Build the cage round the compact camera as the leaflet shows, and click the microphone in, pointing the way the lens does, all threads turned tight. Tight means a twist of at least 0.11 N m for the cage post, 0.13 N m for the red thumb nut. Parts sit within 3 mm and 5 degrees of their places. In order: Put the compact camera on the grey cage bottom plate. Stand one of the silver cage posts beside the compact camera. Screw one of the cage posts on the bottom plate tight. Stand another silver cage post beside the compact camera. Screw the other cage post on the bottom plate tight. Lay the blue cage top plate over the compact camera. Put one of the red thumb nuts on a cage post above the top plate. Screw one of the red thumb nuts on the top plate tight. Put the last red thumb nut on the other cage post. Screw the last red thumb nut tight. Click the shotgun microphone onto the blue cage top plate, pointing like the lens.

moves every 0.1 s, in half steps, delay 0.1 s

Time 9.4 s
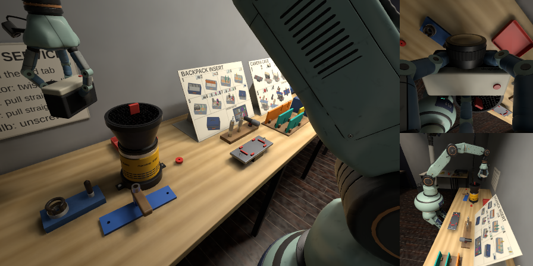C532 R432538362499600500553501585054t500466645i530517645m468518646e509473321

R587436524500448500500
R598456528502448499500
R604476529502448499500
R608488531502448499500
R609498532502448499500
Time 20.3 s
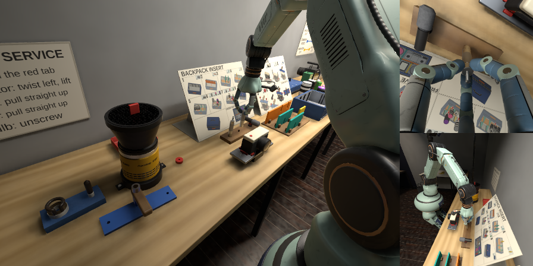C532 R560582432501600500426501433010t500489645i512507646m488507646e557475354

R560476438500474500500
R559486436500474500500
R553494444499474498500
R545500453499476498500
R532510469499482498500
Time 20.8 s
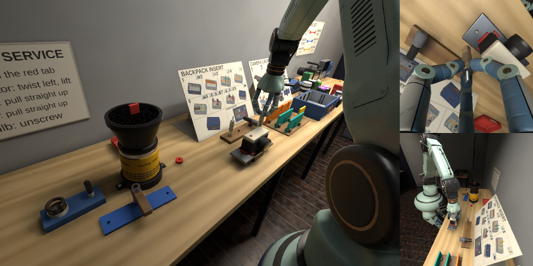C532 R574577416501600500444501417010t500489645i512507646m489507646e562466344

R519514482499488498500
R508510491500492500500
R503504497500498500500
hold
R500500500
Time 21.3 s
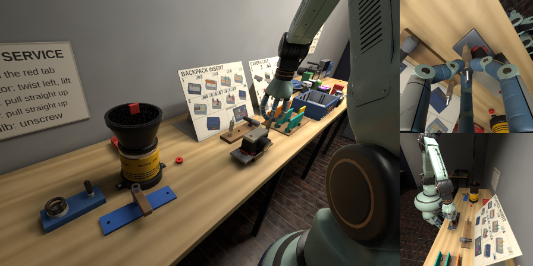C532 R578579412501600500451501413010t500489645i512507646m489507646e563465343

R500502500
R500510500
R499518498
R499524498
R500526500
